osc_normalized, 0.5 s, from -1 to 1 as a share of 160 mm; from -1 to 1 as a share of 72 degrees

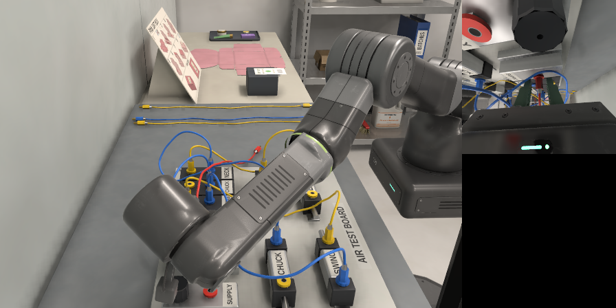R 617 334 80, -9 -72 -69, 99 -11 -1, 27. Base. Camera 571 898 524, -2 -88 -47, -100 2 0

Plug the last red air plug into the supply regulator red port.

[0.018, 0.088, 0.477, 0.291, 0.083, 0.068, 0.50, 0.000, 0.000, 0.000]
